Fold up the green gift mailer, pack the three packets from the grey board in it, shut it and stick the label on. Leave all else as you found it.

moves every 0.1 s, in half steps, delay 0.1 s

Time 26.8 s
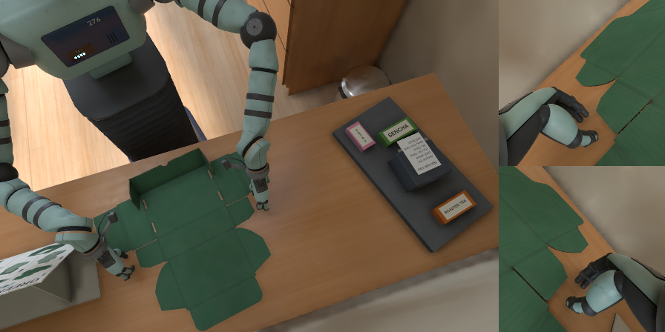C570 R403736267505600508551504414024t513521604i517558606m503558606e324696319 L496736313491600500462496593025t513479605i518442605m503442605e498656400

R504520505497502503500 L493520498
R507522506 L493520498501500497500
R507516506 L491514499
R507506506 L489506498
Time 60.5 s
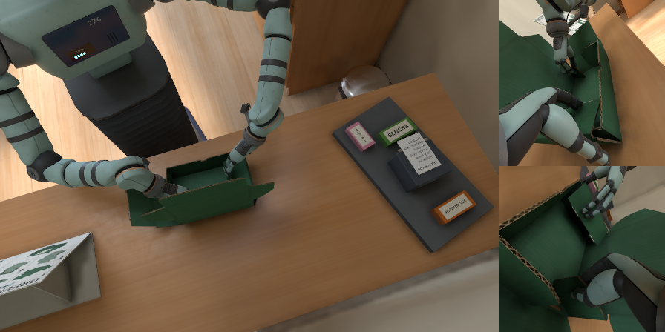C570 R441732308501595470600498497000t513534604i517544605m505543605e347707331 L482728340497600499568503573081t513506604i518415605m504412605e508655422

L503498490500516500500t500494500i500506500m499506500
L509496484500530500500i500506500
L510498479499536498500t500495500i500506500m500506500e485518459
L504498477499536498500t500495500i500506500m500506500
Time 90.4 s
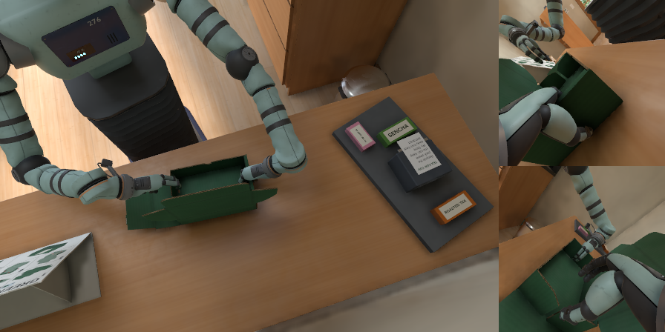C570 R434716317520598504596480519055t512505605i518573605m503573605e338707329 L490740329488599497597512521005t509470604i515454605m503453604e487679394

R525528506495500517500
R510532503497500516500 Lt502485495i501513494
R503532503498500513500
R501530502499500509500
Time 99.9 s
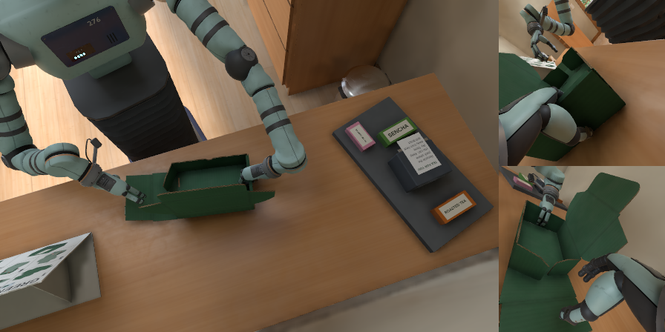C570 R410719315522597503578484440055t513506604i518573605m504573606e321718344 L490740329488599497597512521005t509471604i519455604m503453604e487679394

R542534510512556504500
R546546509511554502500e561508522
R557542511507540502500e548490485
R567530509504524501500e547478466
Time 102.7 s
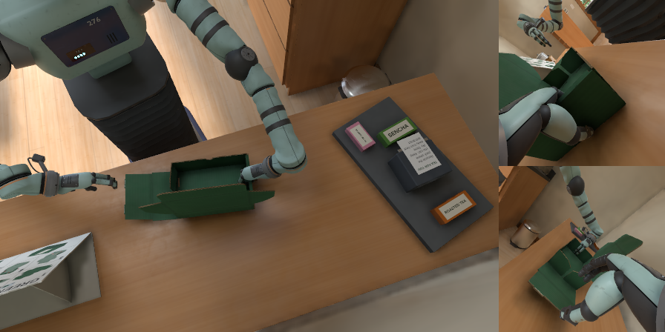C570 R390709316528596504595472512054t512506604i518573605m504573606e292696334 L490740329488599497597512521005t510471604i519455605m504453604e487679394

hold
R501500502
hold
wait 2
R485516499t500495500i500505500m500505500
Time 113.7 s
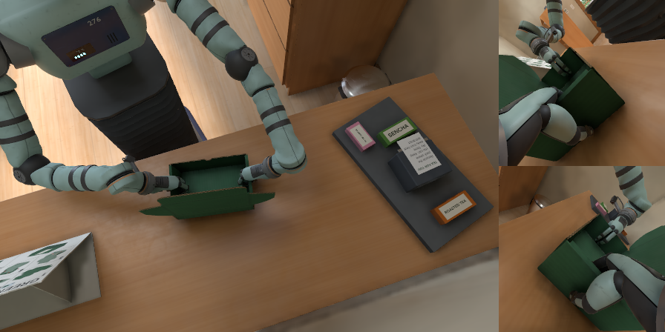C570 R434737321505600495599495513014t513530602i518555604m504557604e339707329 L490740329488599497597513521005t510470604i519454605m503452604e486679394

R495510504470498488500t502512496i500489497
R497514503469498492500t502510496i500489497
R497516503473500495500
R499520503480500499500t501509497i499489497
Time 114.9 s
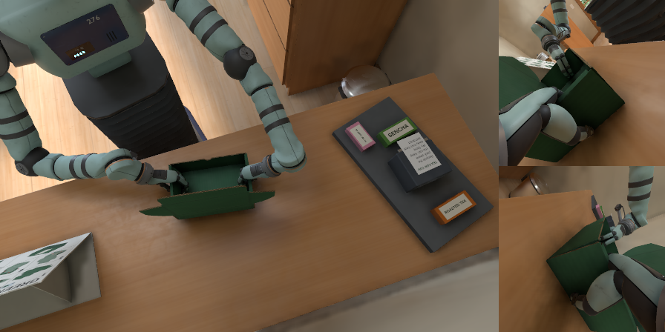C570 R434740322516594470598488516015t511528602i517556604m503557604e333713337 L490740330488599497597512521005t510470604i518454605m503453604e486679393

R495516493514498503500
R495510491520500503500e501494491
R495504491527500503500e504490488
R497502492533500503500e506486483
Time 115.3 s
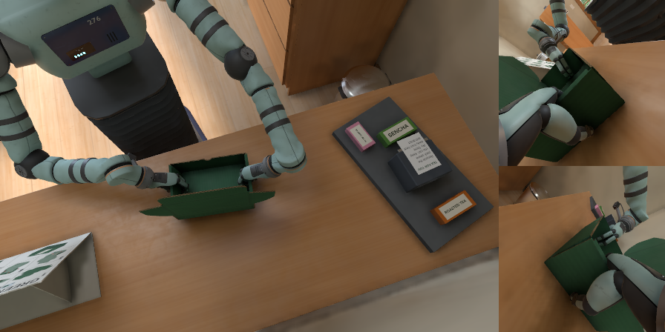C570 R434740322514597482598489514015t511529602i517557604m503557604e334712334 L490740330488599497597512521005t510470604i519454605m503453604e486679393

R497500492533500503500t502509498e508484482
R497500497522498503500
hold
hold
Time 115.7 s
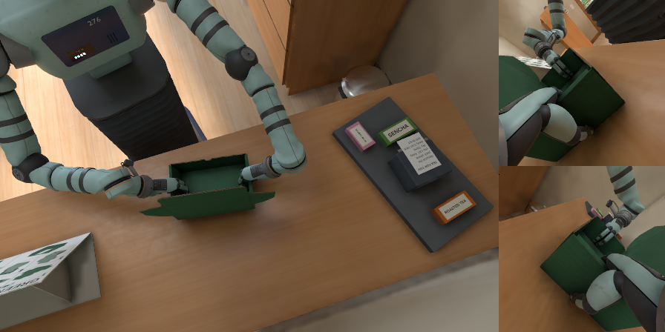C570 R434740321512599501598488513015t512530602i517557605m503558604e335709331 L490740329488599497597512521005t510470604i519454605m503453604e486679394

hold
R495498498498500494500t502515494i500484495m501494499 Lt503487496i498514494m501508496
R494494496495498487500t502517492i500483494m501493498
R492492496500498483500t502519492i499480494m500491498
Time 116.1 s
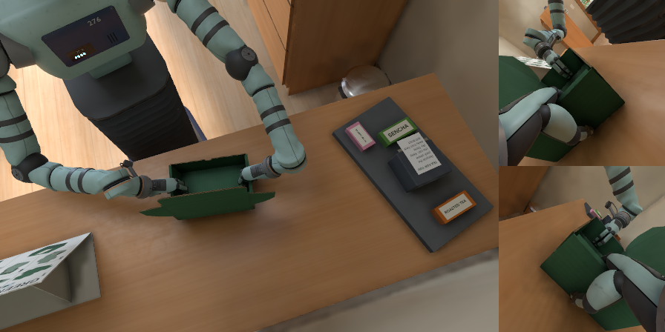C570 R433740321515599500598486513013t512531602i518556605m504557604e335709331 L490740329488599497597512521005t510470604i518454605m503453604e487679394

R493492498506498483500t502519492m500491498
R494496500507500485500i499482494
R494494500503500486500t503519492
R494492502502500489500t503520491
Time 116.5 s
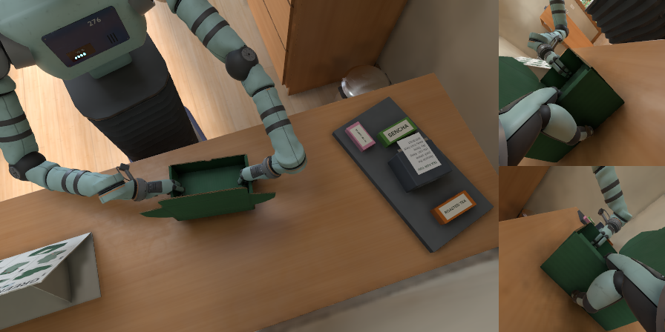C570 R433739320524597503596475513006t512532602i517550604m504552604e331711333 L490740329488599497597513521004t510470604i517454605m504452604e487679394

R497492503502498493500i499487494
R499492503499498504500
R501492504498500513500
R503492503499500509500t504522489i500485494m500494498
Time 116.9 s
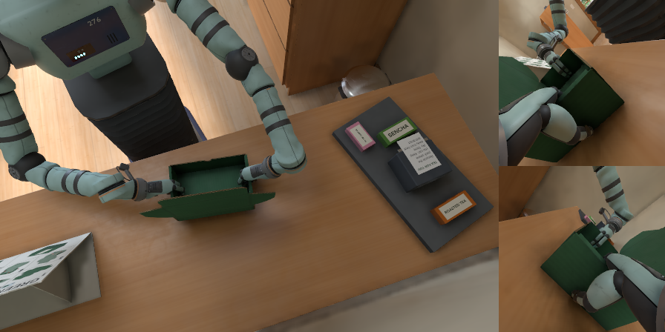C570 R433739320521598503597479513004t512533602i516550604m504551603e331711333 L490740329488599497597512521005t510470604i517454605m504452604e487679394

R501494502
hold
hold
R504496501489498510500t503519491i501485494
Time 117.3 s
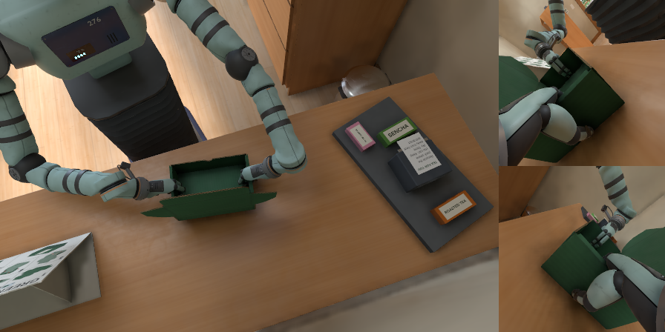C570 R433739320518598502597482513004t512534602i516550604m504551604e333710331 L490740329488599497597512521005t510470604i517454605m504453604e487679394

R508494499478498516500t503517493i501486495m500495498
R504496501472500506500t502516494i500488496
R501500504470500494500t501515494i499489496m500496499 Lt504485495i500512494m500506497
R498506507469498492500i499490496m500497499
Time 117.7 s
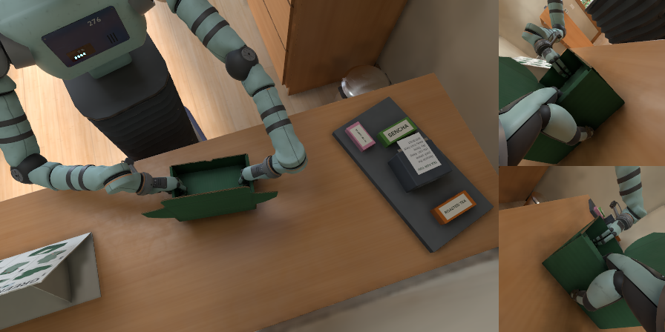C570 R434739320513598486598490516004t512533603i518549604m503550604e335708330 L490740329488599497597512521005t510471604i517455605m504454604e487679394

R498508505473498495500i499491497
R499510504480500497500
R499516503487500498500t500515493i499492497m500498499
R496520501491500499500t500515493
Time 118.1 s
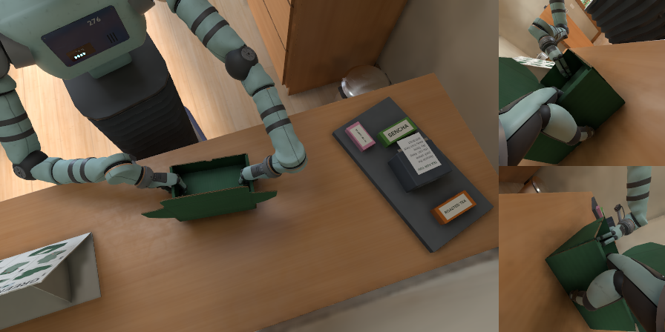C570 R434739320516594471598489518005t512531603i517548604m503549604e333712334 L490740329488599497597512521005t510471604i519455605m503454604e487679394

R496524499t502515494i500492496
R496530499
R496534499i500492497
hold
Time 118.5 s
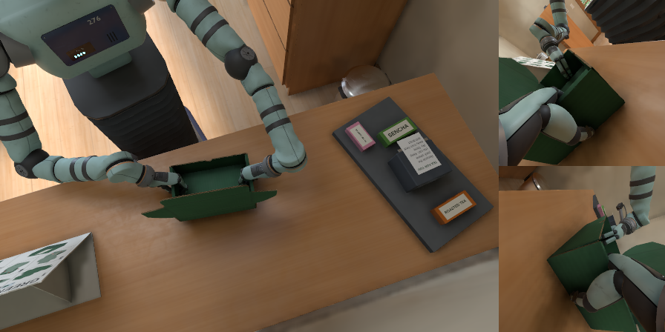C570 R434740320515594470598490517005t511530603i517547603m503549603e334712335 L490739330488599497597512521005t510471604i519455604m503454604e486679394

hold
R495522498504496499500
R494512496515496501500
R495506493522498501500e499492492
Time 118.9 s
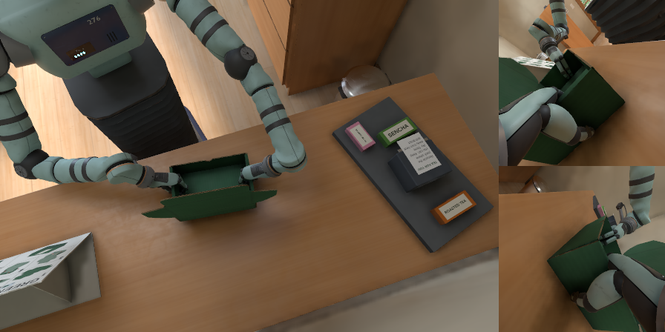C570 R434740321514595474598490517005t510531603i518547604m503549603e334712334 L490740330488599497597512521005t511471604i519455604m503454604e486679393

R497502492528498500500
R497500492534498500500 Li497513494
R498500494534500500500t504514495
R499498496522500501500t503513495
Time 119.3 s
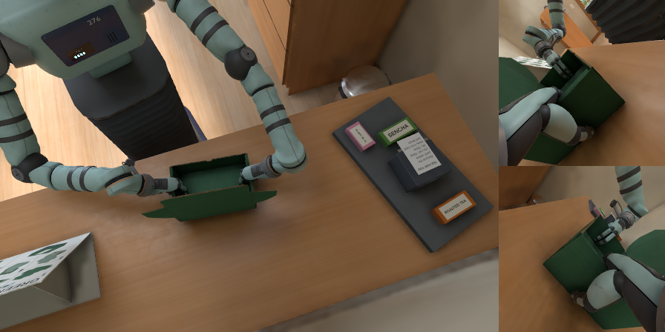C570 R434740320512599495598489515004t511532603i518548605m503550604e335709330 L490740329488599497597512521005t510471604i516455604m503454604e486679394

Ri499490496m500497499 Li502511496
R498500501
hold
Rt502509497i500492497m500498499 Lt502488496i499509496m501504498
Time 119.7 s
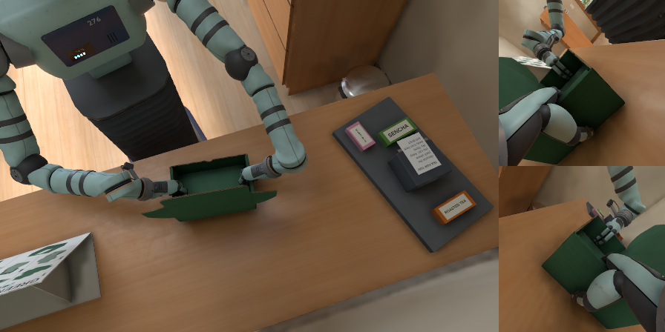C570 R434740320511599501598489515004t511532603i517549605m503550604e336707329 L490740329488599497597512521005t510471604i518455605m503454604e486679394

Rt501503499i500497499m500499500 Lt500496499i499503498m500501499
Rt500499500i500501500m500501500 Lt499500500i499499500m500499500
Rt500499500i500501500m500501500 Lt500501500i499498500m499499500
Rt500498500i500502500m500502500 Lt500502500i499498500m500498500
Rt500498500i500502500m500503500 Lt500502500i499498500m500498500
Rt500493500i500507500m500506500 Lt501505500i500493500m500494500
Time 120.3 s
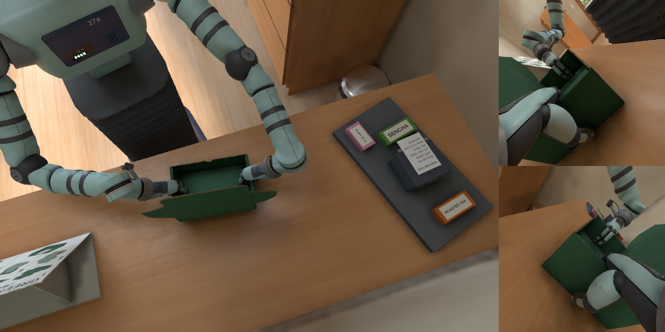C570 R434740320511599501598489515008t511530603i518551605m503552604e336707329 L490740329488599497597512521009t509474604i516453605m503452604e486679394

Rt501491501i500508500m500507501 Lt502510500i500487500m500488501
Rt501491501 Lt502514500i501482500m500483501
Rt502494501 Lt502517500i501481500m500482501
Ri500502500m500502501 Lt502518500i501481501m500481501
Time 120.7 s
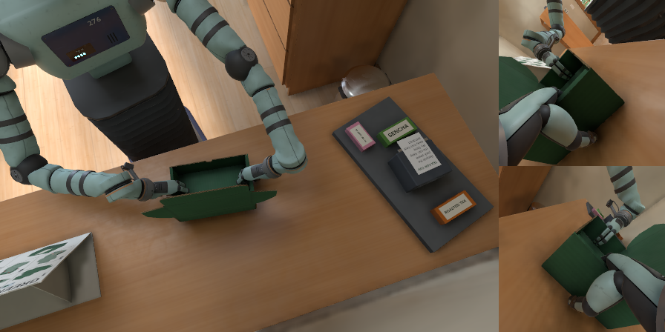C570 R434740320511599501598489515023t511522603i518558605m503558605e336707329 L490740329488599497597512521029t511482605i516441605m503441605e486679394

Lt501519500i501482500m500481500
Lt501518498i501483499m500481500
hold
Rt500499501 Li500493499
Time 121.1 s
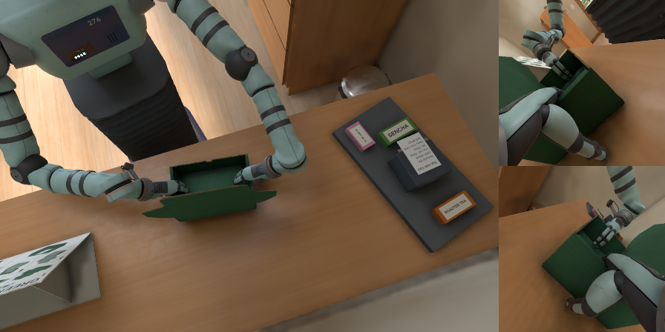C570 R434740320511599501598489515028t513519604i518560605m503560605e336707329 L490740329488599497597512521074t512504605i518418606m503418606e486679394

hold
hold
Lt500501500
hold
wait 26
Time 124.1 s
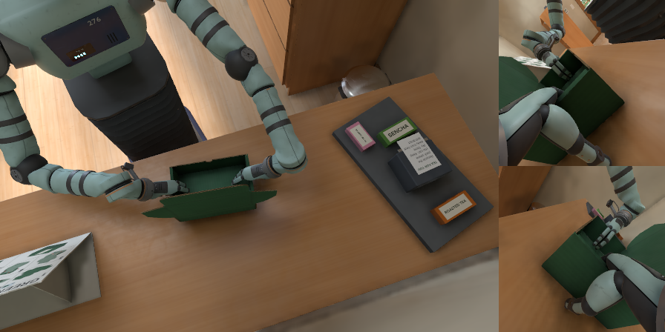C570 R434740320511599501598489515029t513518605i518560605m503560605e336707329 L490740329488599497597512521081t513511603i518411604m503411605e486679394

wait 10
R498492501 L497490503
R498482501 L497480503
R499452503 L497452503
R499422503 L497422503
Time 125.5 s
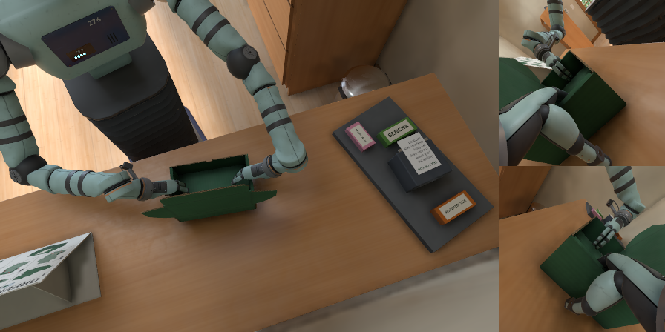C570 R434738319511599501598489515029t513518605i518560605m503560605e336707329 L490737329488599498597512521081t513511603i518411604m503411605e487679395

R499404503 L497402503
R492400503 L501398508499498503500
R455428499500502500500e468474478 L519424540497480503500
R415460495497502499500 L538452574492462503500
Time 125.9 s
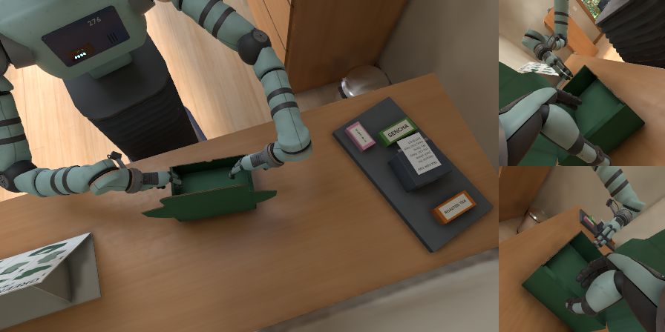C570 R432718320512599501598488514029t513518605i518560605m503560605e336699321 L491717330488599496596513524081t513511603i518411604m503411605e495672401

R399474497496502499500 L544462592491456503500
R395476498496504501500 L545462594491456503500
R394478494496504501500 L544464592491454503500
R393478492496504501500e401476521 L544466586491456503500
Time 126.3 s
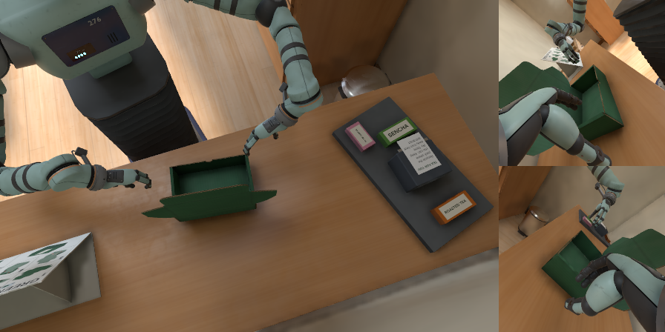C570 R411712318512599497599488512029t513518605i518560605m503560605e317695321 L501709350490598486583516553081t513511603i518411604m503411605e507671432

R394480494496504501500e402474529 L538470575493462505500
R395480494496504501500e402466534 L532476563495468504500
R406482494e414464534 L518486536496482501500
R424484496498502501500
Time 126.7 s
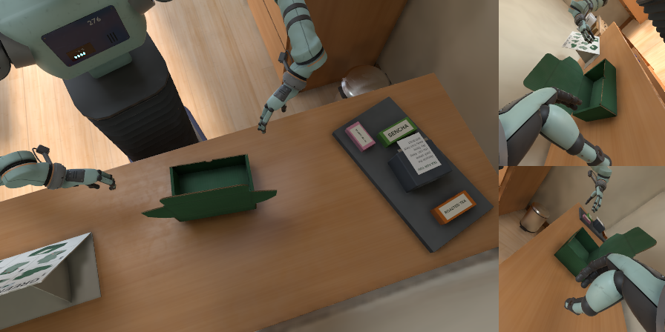C570 R388708316512599494599489509029t513518605i518560605m503560605e294689326 L509703365493597478566521572081t513511603i518411604m503411605e507663457

R456492495
hold
hold
hold
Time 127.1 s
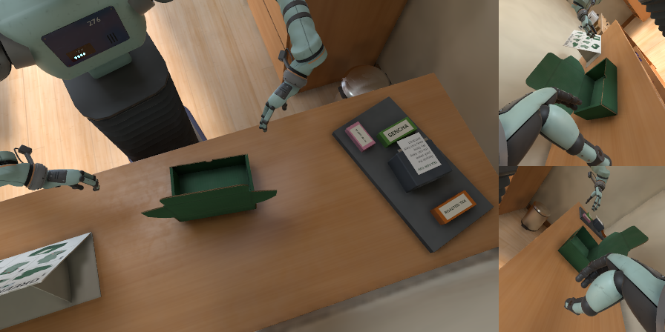C570 R381706315512599493599489509029t513518605i518560605m503560605e285685331 L509703365493597478565522573081t513511603i518411604m503411605e507663459

R499496503
hold
B500502498
B498507493
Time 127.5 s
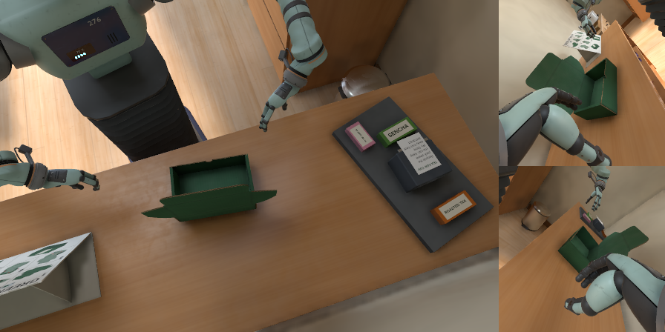C570 R381706315511599493599489509029t513518605i518560605m503560605e285684331 L509703365493597478565522572081t513511603i518411604m503411605e507663459

B497515486
B495523479
B494531472
B493538466
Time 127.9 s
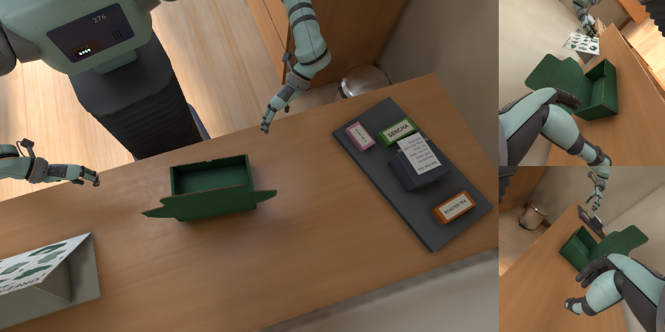C570 R380706320511599493599489504029t513518605i518560605m503560605e286684339 L511703363492597478569521569081t513511603i518411604m503411605e513663458

B492544460
B491550454
B490555449
B489560445
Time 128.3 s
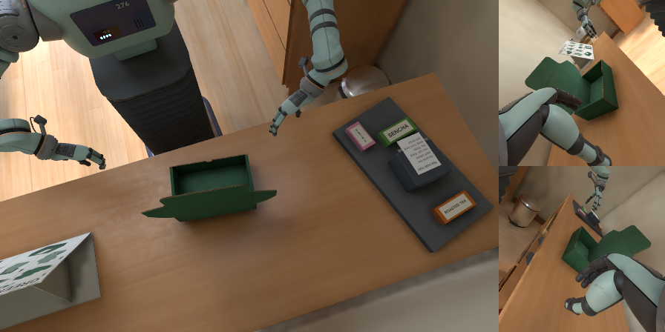C570 R383706334510599491599489491029t513518605i518560605m503560605e291685362 L518703359489597479577521560081t513511603i518411604m503411605e531663453

B489564441
B489567439
B489568438
B489569437
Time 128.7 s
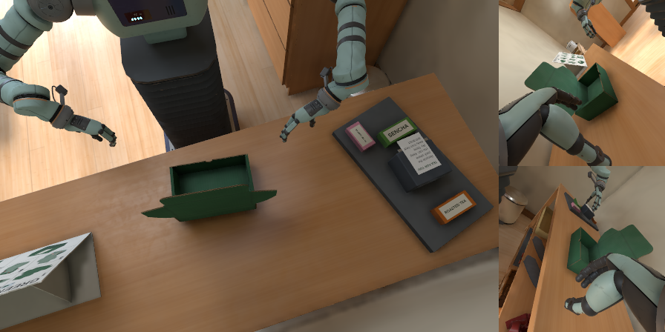C570 R389706352508599490596489473029t513518605i518560605m503560605e303685396 L527703353485597482587522544081t513511603i518411604m503411605e556663443

B489569437
B489568438
B489566440
B490563442
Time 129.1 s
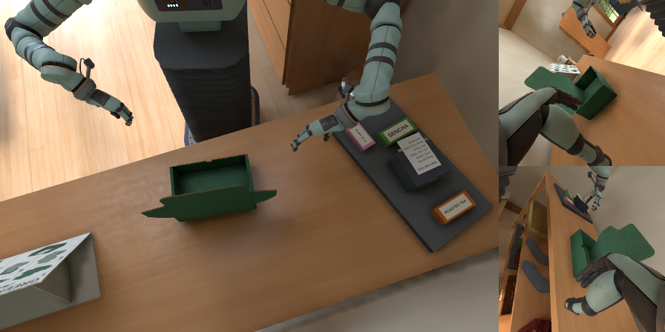C570 R400706369506599488589489455029t513518605i518560605m503560605e323685429 L534703344482597485594522527081t513511603i518411604m503411605e580663426

B490559446
B490554450
B491549455
B493543460
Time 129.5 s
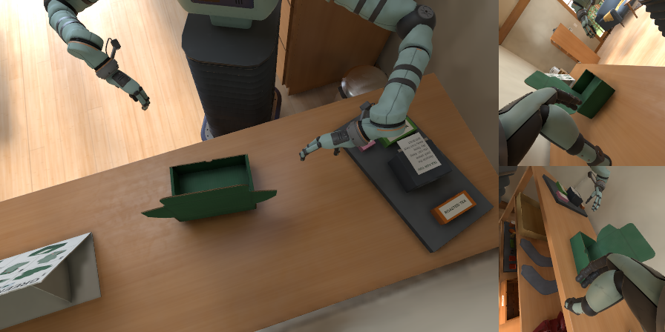C570 R411706382504599487580489441029t513518605i518560605m503560605e346685455 L540704335480597488597522511081t513511603i518411604m503411605e598663409

B494536467
L496496501 B494529473
B495521480
B497513488
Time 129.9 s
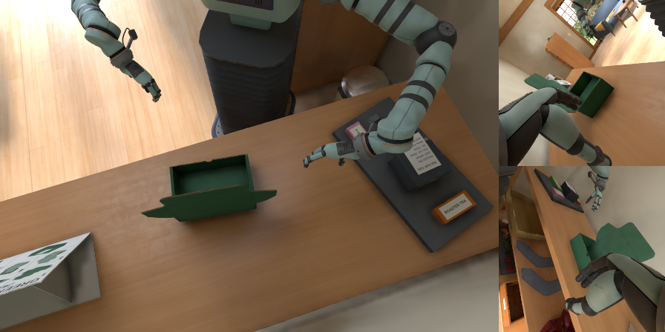C570 R418706389503599487574489434029t513518605i518560605m503560605e362685469 L542704329478597490598522502081t513511603i518411604m503411605e608663396

B499505495
R495498504500500500500
hold
hold
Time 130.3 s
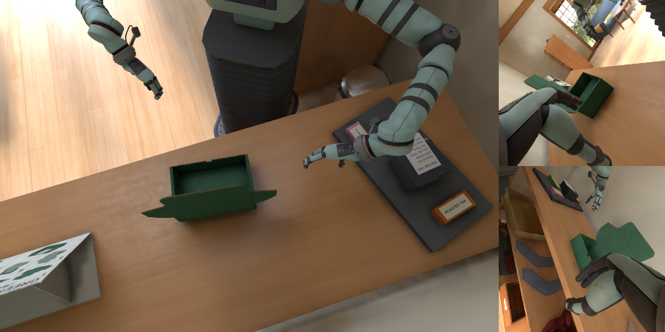C570 R418706390503599487573489433029t513518605i518560605m503560605e365684472 L541703329479597490598522501081t513511603i518411604m503411605e610663393

hold
hold
R503498501
hold
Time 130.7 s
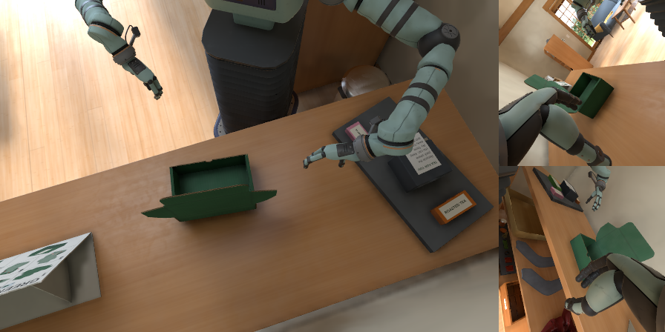C570 R419706390502599487573490433029t513518605i518560605m503560605e365684472 L542703329478597490598522501081t513511603i518411604m503411605e610663394

hold
hold
L542498493499476498500
L587500481501452496500
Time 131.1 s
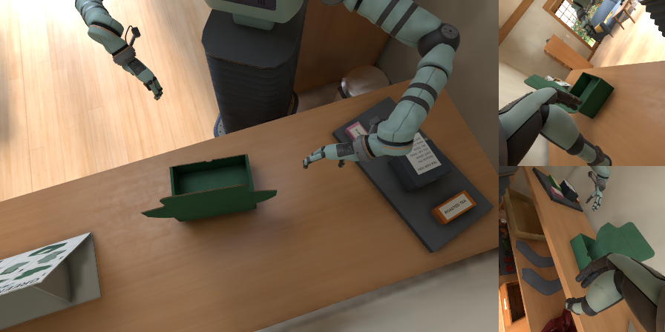C570 R418706390503599487573489433029t513518605i518560605m503560605e365684471 L542703329479597490598521503081t513511603i518411604m503411605e610663393

L605500479500442494500
L607500478500438494500
L608500475499438492500
L606500474499438492500e506426528
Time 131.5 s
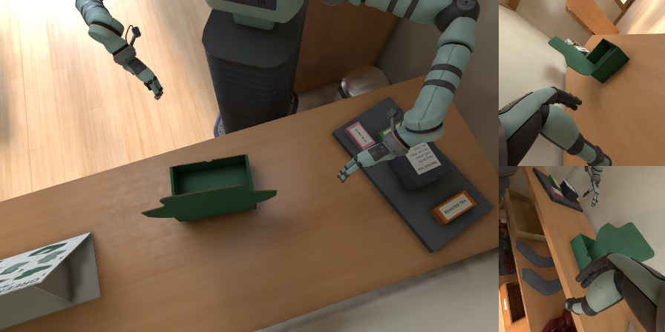C570 R419706390502599487573489433029t513518605i518560605m503560605e365684471 L566704323489598483587517545081t513511603i518411604m503411605e617652405

L607500473499438492500
L608498475500438494500
L611498476500436494500
L611500476499436492500
